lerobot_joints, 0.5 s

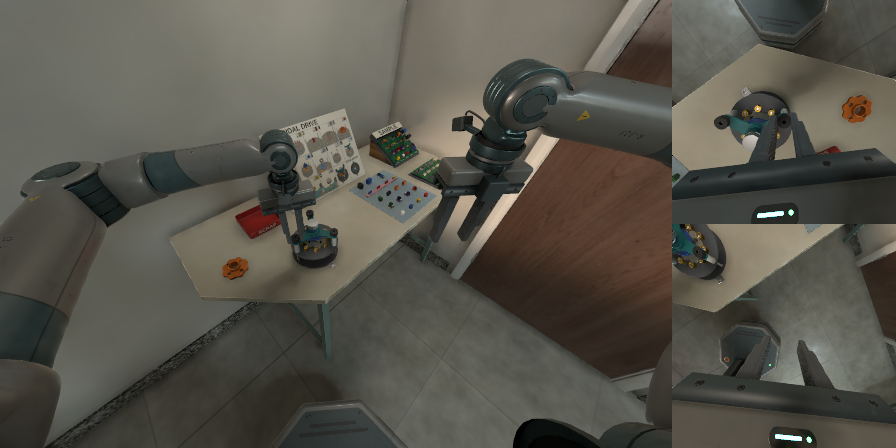R joints 105 56 -85 131 -72 98 -104, 439 -264 1008, 0 0 -100, 0 -100 0, 50. L joints 87 27 -86 105 88 -93 -86, 574 82 876, 0 0 -100, -28 96 0, 24. Torso joints 623. Base. Camera 137 -7 1351, 71 -5 -70, -7 -100 0
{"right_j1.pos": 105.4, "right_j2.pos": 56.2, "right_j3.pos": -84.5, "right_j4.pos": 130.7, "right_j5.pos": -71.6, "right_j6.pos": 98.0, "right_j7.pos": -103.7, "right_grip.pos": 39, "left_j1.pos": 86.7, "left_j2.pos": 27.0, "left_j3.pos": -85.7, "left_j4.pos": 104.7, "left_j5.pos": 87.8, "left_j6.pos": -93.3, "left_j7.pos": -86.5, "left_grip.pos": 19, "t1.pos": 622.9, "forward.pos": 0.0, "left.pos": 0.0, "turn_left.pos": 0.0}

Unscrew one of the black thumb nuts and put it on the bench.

{"right_j1.pos": 105.4, "right_j2.pos": 56.2, "right_j3.pos": -84.5, "right_j4.pos": 130.7, "right_j5.pos": -71.5, "right_j6.pos": 98.0, "right_j7.pos": -103.7, "right_grip.pos": 39, "left_j1.pos": 85.9, "left_j2.pos": 27.0, "left_j3.pos": -84.7, "left_j4.pos": 104.8, "left_j5.pos": 87.1, "left_j6.pos": -94.0, "left_j7.pos": -15.3, "left_grip.pos": 0, "t1.pos": 622.8, "forward.pos": -0.1, "left.pos": 0.1, "turn_left.pos": 0.0}
